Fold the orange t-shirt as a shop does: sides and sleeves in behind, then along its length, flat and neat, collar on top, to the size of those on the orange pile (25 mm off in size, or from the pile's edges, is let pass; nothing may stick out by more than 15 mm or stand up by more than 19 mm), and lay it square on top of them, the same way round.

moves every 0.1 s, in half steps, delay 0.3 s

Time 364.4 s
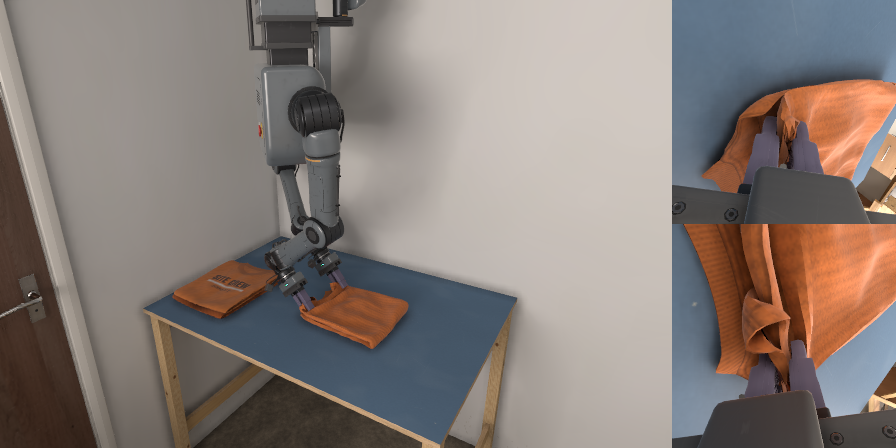C522 R474718594554574460560433455014e489625557 L505718633554574460560433456014e445611707

R503496497 L504496499
R498498501501500502500 L498496501501500502500
R494498505503500503500 L494498505503500503500
R489496509505500506500 L488498507505500506500
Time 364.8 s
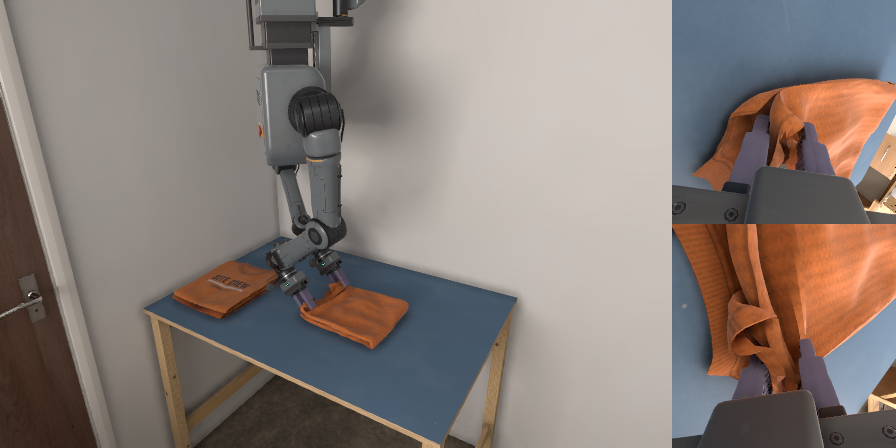C522 R475717593554574460560433455028e491625555 L506716632554574460560433456028e445610707

R486496509506500508500 L486496509506500508500
R483496511506500510500 L483494511506500510500
R480494514509500514500 L480494514509500514500
R480492514512500514500 L480494514512500514500
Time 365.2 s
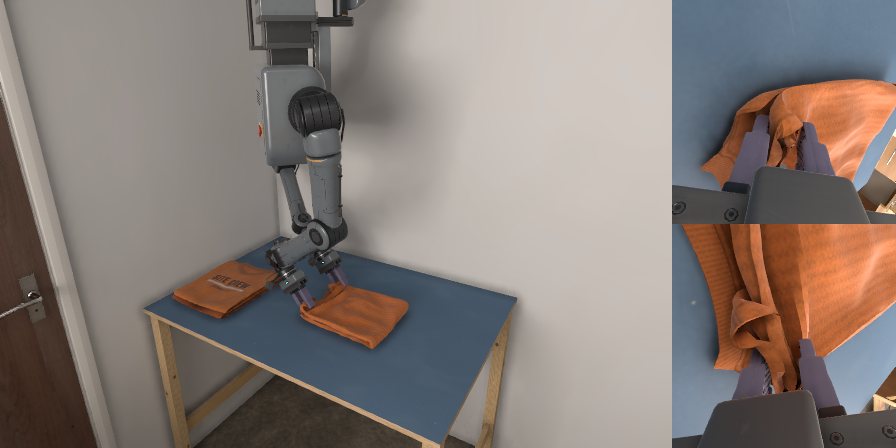C522 R473716594551578463562437453028e492625554 L503716633551578463562437454028e445609709

R482492513512500514500 L483492511512500514500
R483492511510500515500 L485490513510500515500
R485490513509500514503 L485490513510500515503
R488490510510500512500 L486490509512500514500
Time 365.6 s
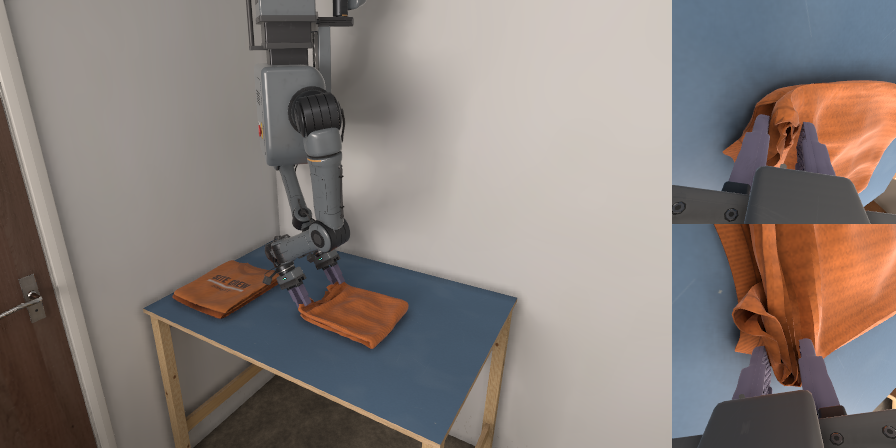C522 R468714597542585469568448449028e494626550 L499714636542585469568448449028e444607712

R488490507512500514507 L488490507512500514508
R491490505510500515500 L491488508510500515500
R492488506510500515505 L492488506510500515512
R494488505512500514500 L495488504509500514500
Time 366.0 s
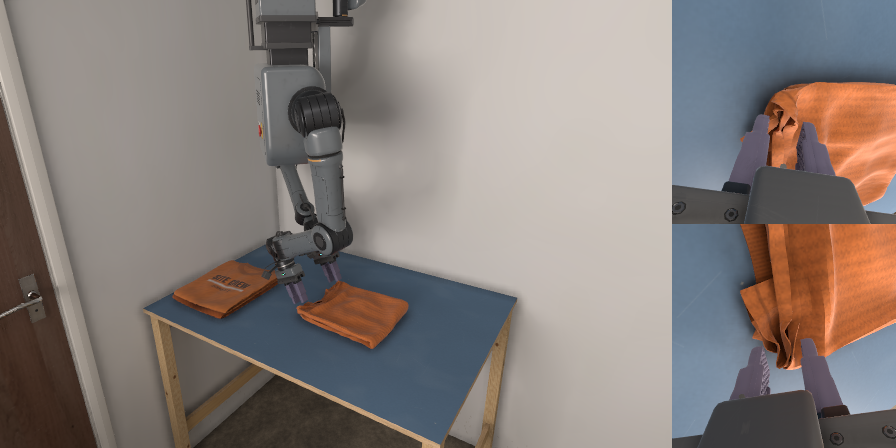C522 R465712600532592476573460445035e496626545 L496712639533592477574460445028e445605714

R497488503512500514504 L496488501509502514505
R498486501512500514500 L498486501512500514500
R498486501512500514505 L501486502512500514505e515508493
R502486499509500514500 L500486497510500515500e515510490
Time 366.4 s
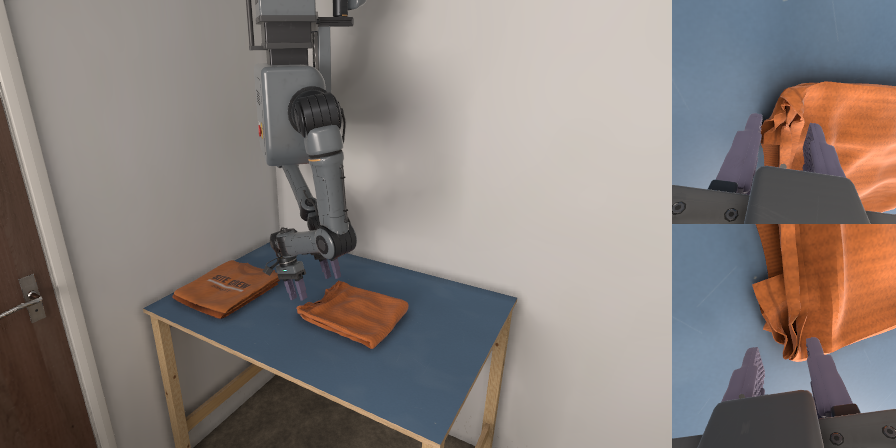C522 R464709601522596484577473442044e498626538 L494709640522596483577472443045e446605714

R505486496509500514504 L504486499510500515504
R505486496512500514500 L506486495510500515500
R508488494510500512503 L508486494510500512503
R508488494507500512500 L508488494509500511500
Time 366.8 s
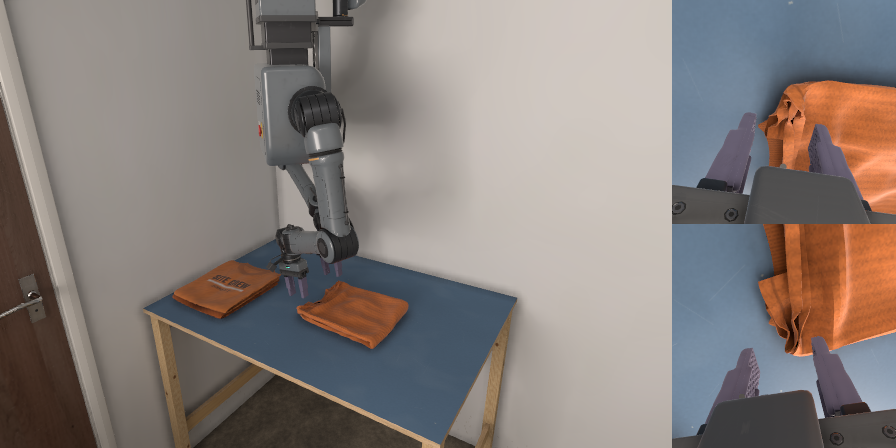C522 R464706601511599492579486441053e499625529 L495706640511599492579486441054e449608712

R507490496508500509500 L506490495508500509500
R506494495505500506500 L506494495506500508500
R507496496503500503500 L505496496505500506500
R503498497501500502500
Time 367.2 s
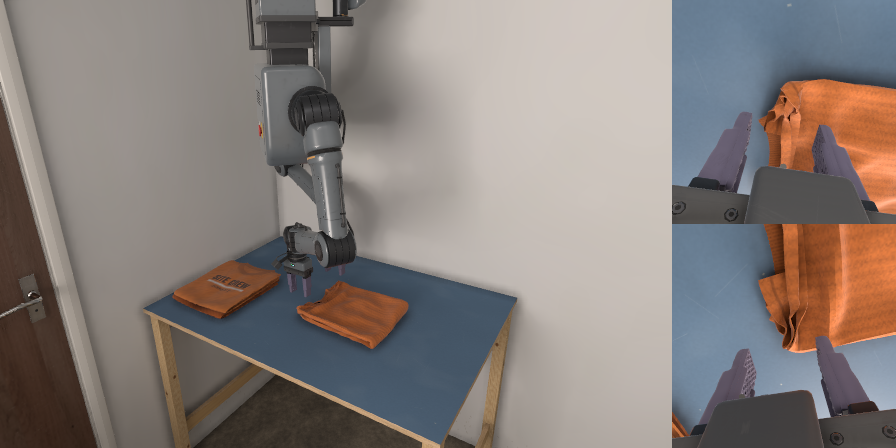C522 R466703600502600499580498440056e497623519 L497703638503600498580496440057e448613705

hold
hold
hold
R502506499 L504506499
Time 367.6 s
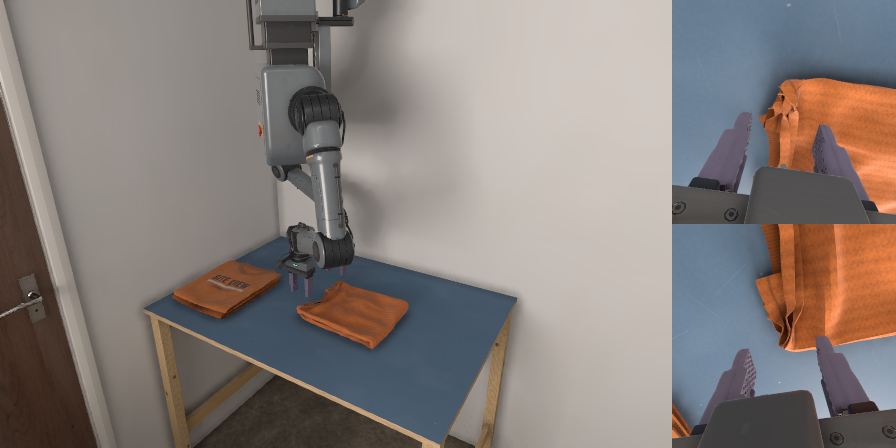C522 R467703599500600500580500440056e496623517 L497702638501600501580500440057e447615701

R503512495 L507512499
R506520492 L510520499
R507528489 L510528499498500501500
R505532491 L508532501
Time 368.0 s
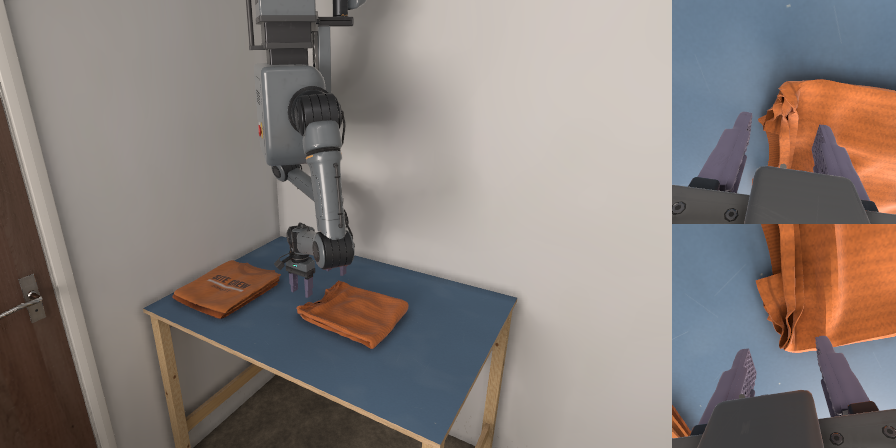C522 R467704599500600500580500440056e496623517 L498704638500600501580500440057e448615700

R505532491 L508532501e523502502
R503532495501498502500 L508532501
R505532496 L507532502
R502532496 L503532500
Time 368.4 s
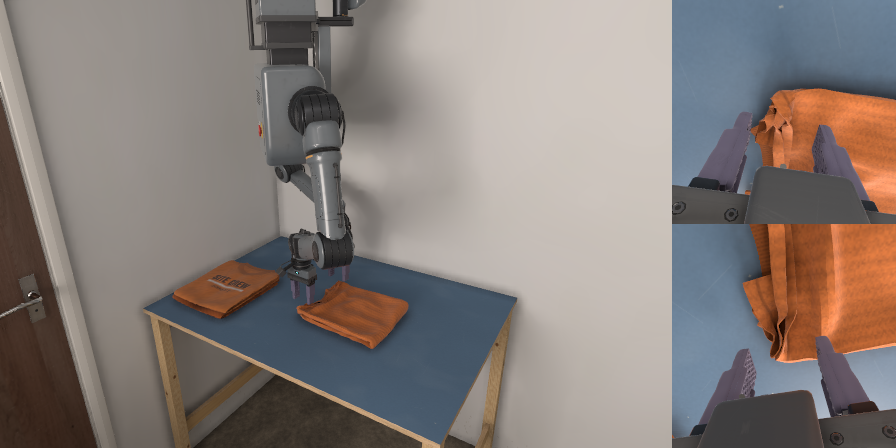C522 R468711596501600500580500440056e496623517 L500711638500600500580500440057e452616700

R500532497 L502532499
R502526499 L503526500
R502518499 L501518502
R500510500 L500510500
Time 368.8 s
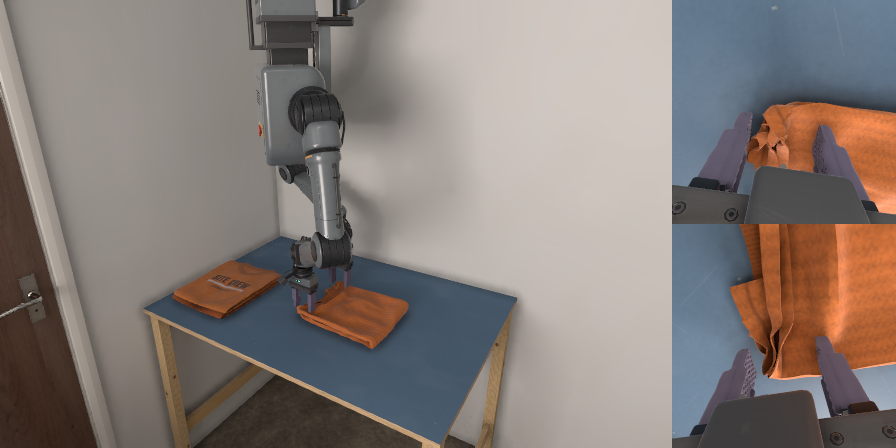C522 R469718596500600500580500441056e495623518 L501718638500600500580500440057e455617698

hold
hold
hold
hold
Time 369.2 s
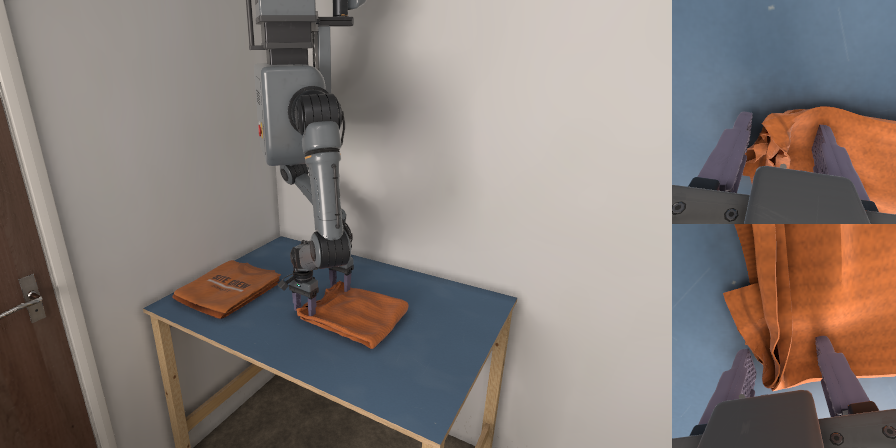C522 R469720596500600500580500441056e494623519 L501720638500600500580500440057e456617698

R502502499
R502504499 L499502498
R499504498 L499504498
R497504500
R500504500 L500502500
hold
R500502500 L500504500
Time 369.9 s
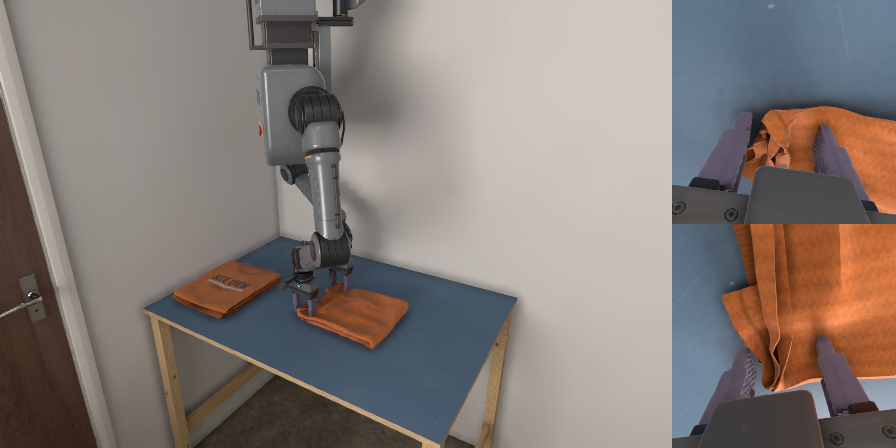C522 R469721595500600500580500441056e494623519 L501721638500600500580500440057e456617697

R500504500
hold
R500504500
L500504500
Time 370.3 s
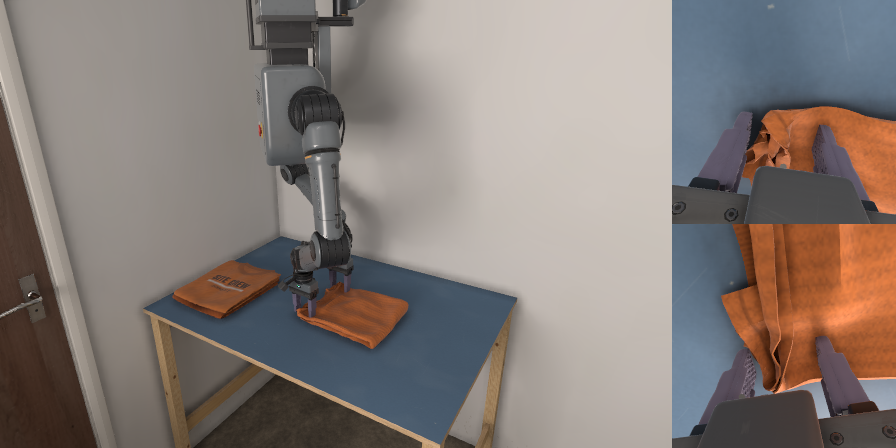C522 R469721595500600500580500441056e494623520 L501721638500600500580500440057e456618697

R500504500
hold
hold
R500504500 L498504501
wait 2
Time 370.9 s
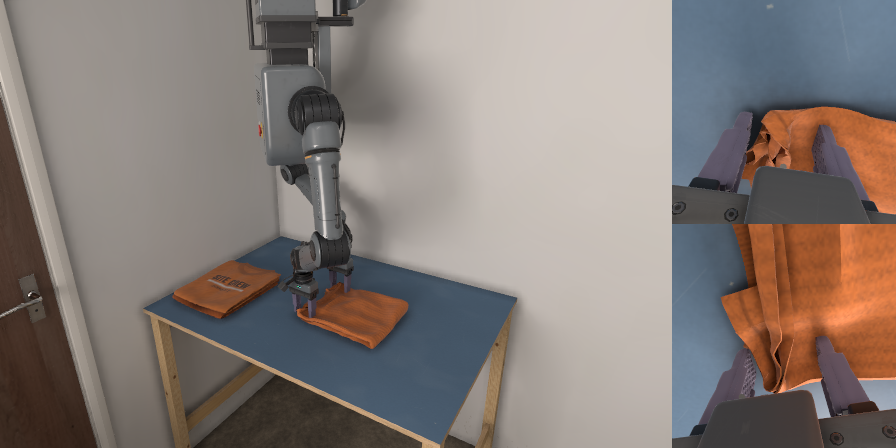C522 R469722595500600500580500441056e494624520 L501722638500600500580500440057e456618697

R500506500 L500504500
hold
R500504500 B498499506
B494496520
B488493537
B483491551
B481489558
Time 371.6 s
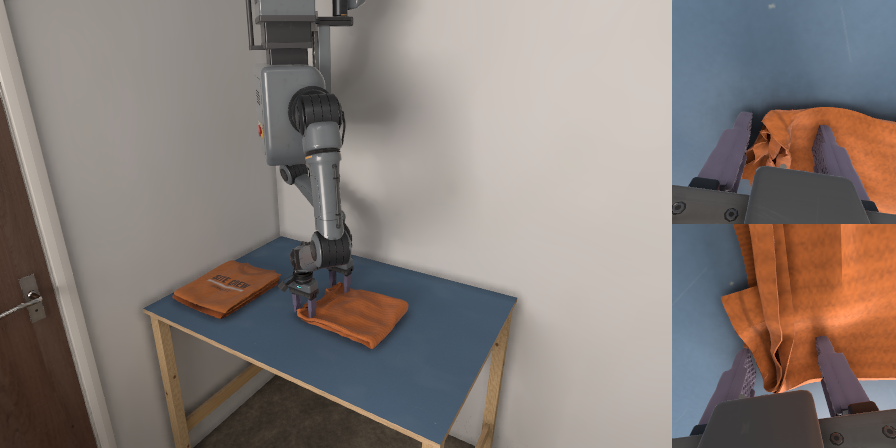C522 R469722595501600500582500443056e495624520 L500722638501600500582499442057e453618696

B481489557
B484491549
B488494536
B494497518
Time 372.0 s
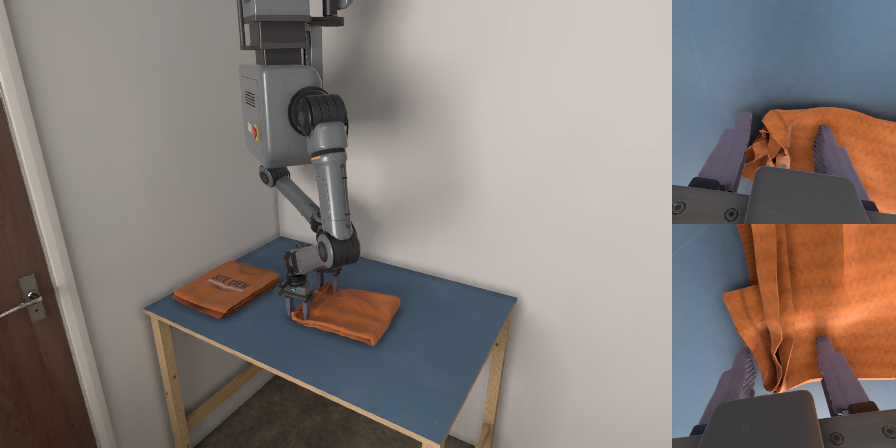C522 R463722589501600500590500457056e501624520 L486722637501600499590499457057e430618687

hold
L496504502
hold
hold
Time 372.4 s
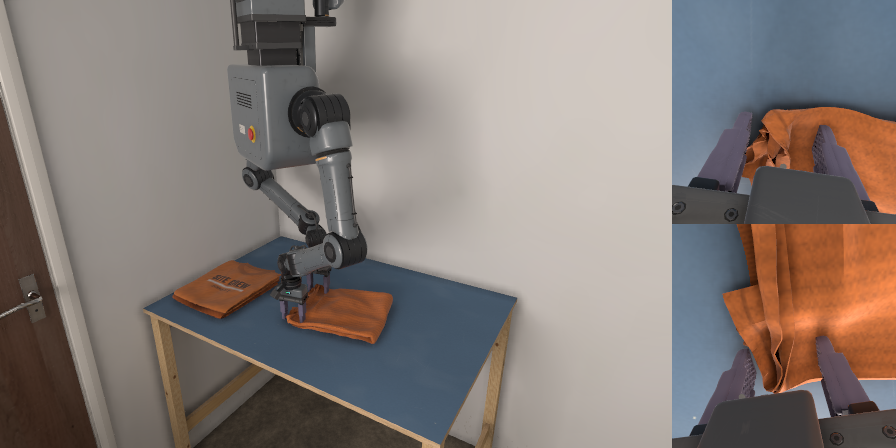C522 R460722587501600500593500464056e504624520 L480722636501600500593499463057e421618682

R500500500500500500500 L500500500500500500500
hold
hold
hold
hold
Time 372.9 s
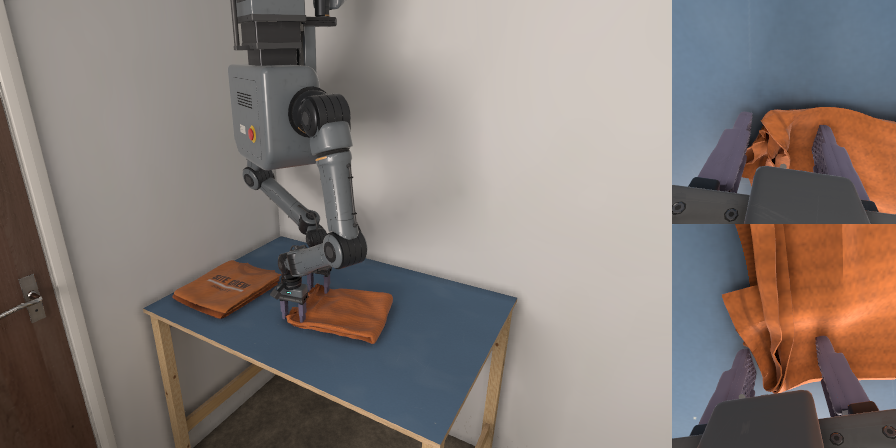C522 R460721587501600500593499464056e504624520 L480721636501600499593499463057e421617682

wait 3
B499499504
B497498511
B494497518
B491496525
B489494533
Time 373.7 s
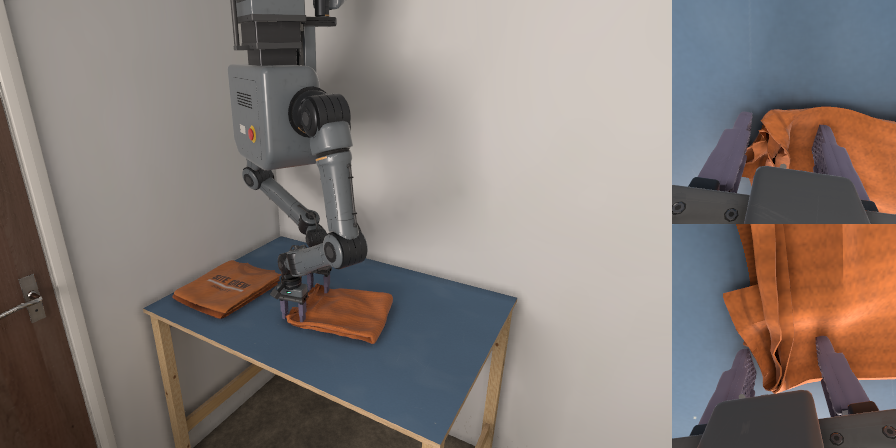C522 R460721587501600500593499464056e505624520 L480721636501600499593499464057e420617681

B487493540
B485492546
B483491552
B481489558
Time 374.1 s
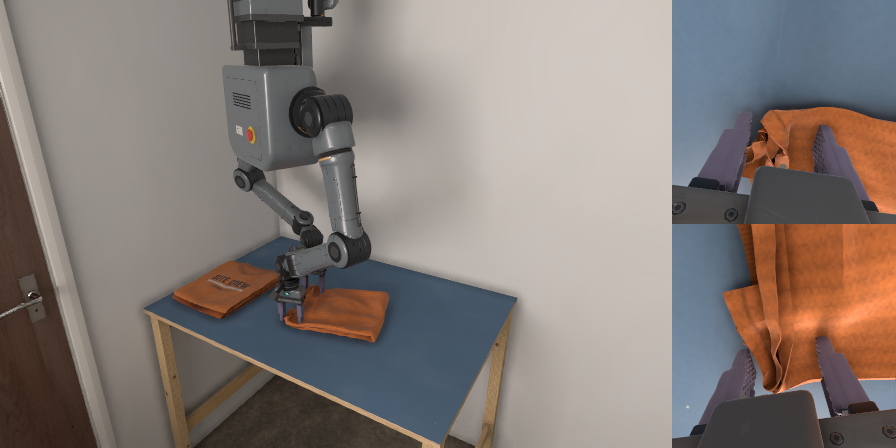C522 R458721583501600500596499473056e508624521 L473721634501600499596499472057e408617672

B480488563
B479487567
B477487571
B476486574
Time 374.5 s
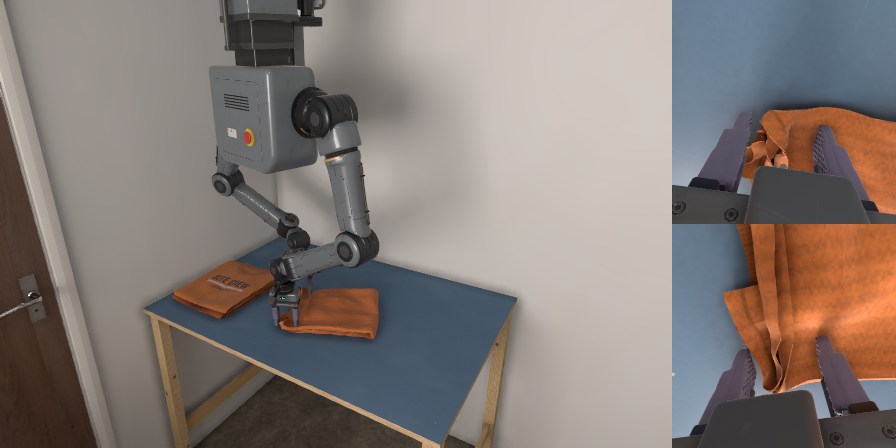C522 R454721576501600501599499489056e514624523 L461721628501600500599499489057e389617655

B475485577
B475485580
B475485581
B474484581
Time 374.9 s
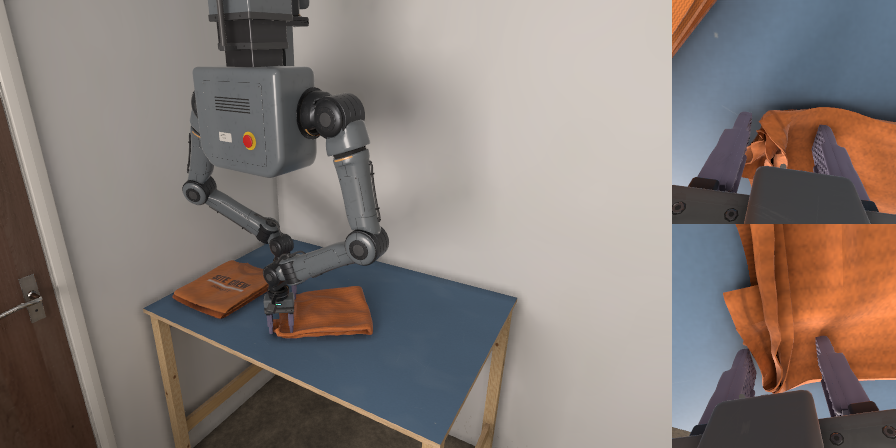C522 R450721566501600501599499512056e521624528 L445721618501600500599499511057e369617627

B474484582
B474484581
B475485579
B476486577
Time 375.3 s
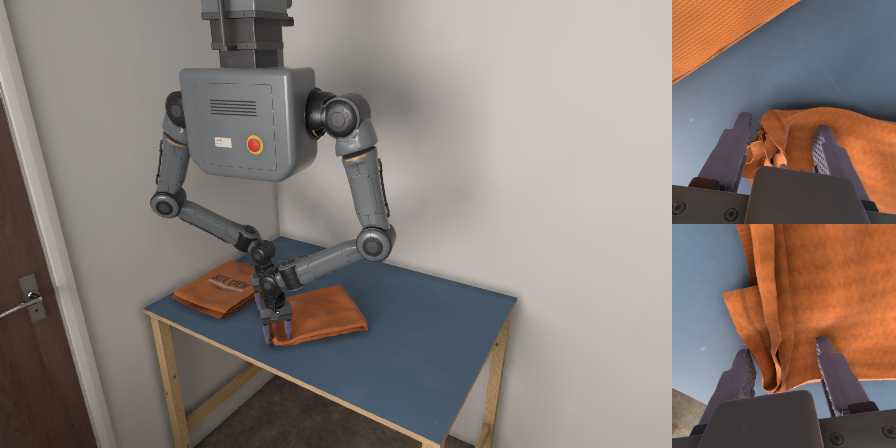C522 R450721553501600501593499536056e528624535 L432721603501600500593499536057e356617592

B477486575
B477486571
B478487567
B480489562
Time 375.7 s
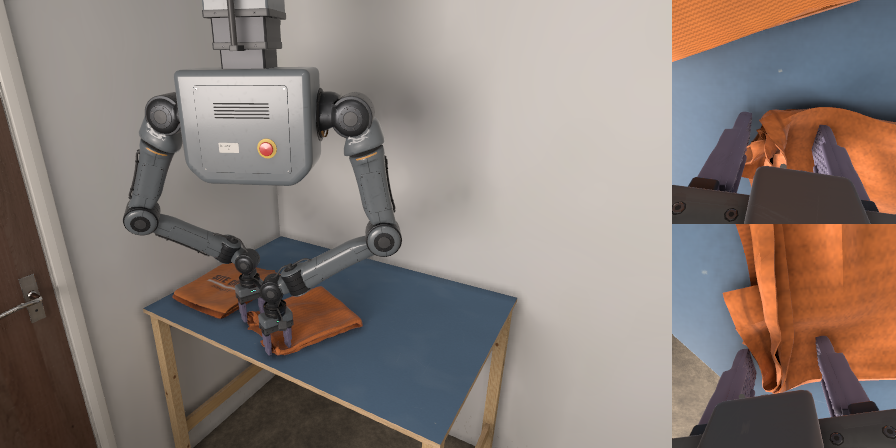C522 R452721542500600501582499558056e532624543 L423721586501600500582499557057e351617557

B482490557
B484491551
B485491546
B487493539
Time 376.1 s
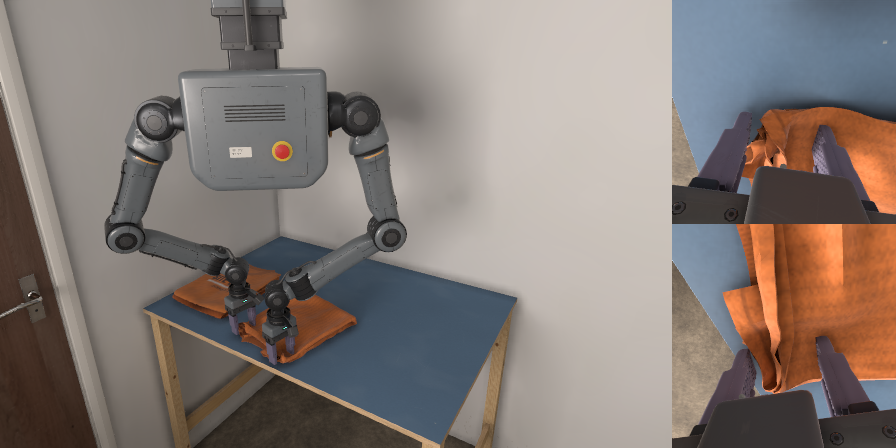C522 R456721533500600501568499573056e534624549 L418721569501600501569499573057e354617529

B490494532
B492496525
B494497518
B497498510
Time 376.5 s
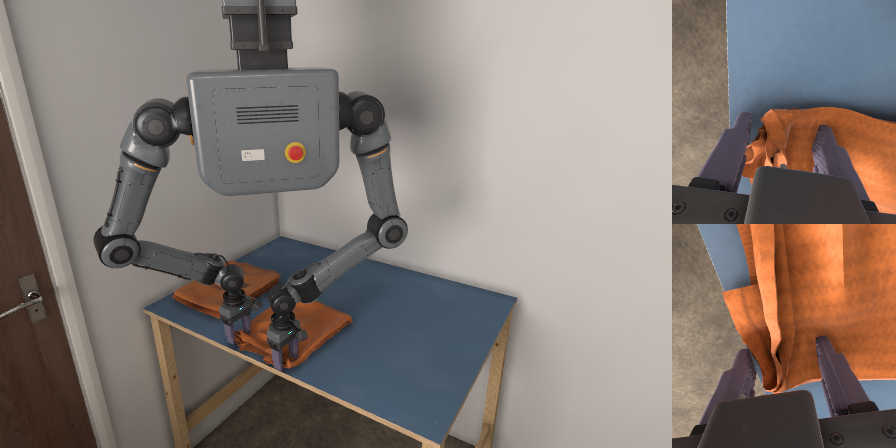C522 R460721527500600501558499582056e535624554 L418721559501600501558499581057e359617511

hold
hold
R500502497500500500503
R502502499
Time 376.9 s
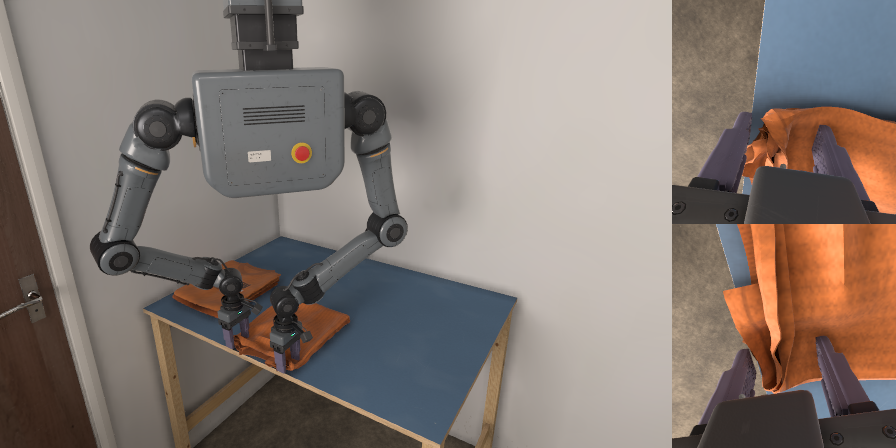C522 R462721525500600501554499584056e535624555 L418721555501600501554499584057e361617506

hold
hold
R500502500498500501497
hold
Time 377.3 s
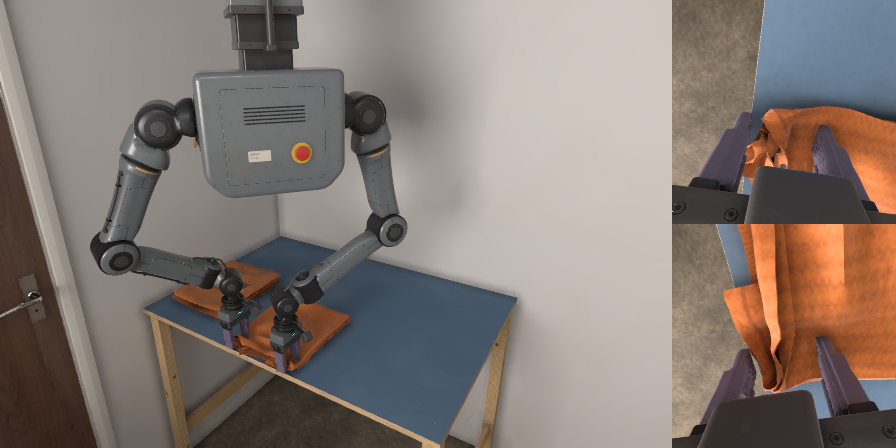C522 R461721526500600501554499584056e535624556 L418721555501600501555499584057e361617506

hold
R500500500 L500500500
R500500500
B499500499
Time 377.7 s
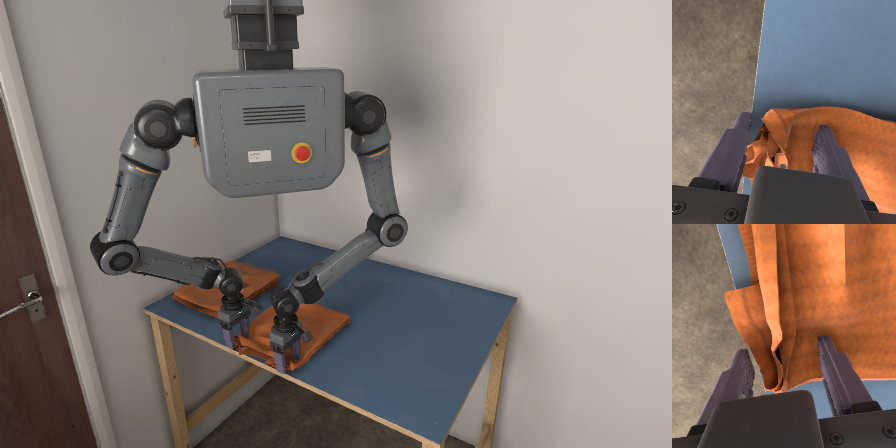C522 R461721526500600501554500584056e535624555 L418721555501600501555499584057e361617506

R500502503 L500502503 B499501498
R501500504500498500500 L500502503500498500500 B498502498
R502500506500498500503 L501500504 B497502497
R502502506 L501500504 B497502496
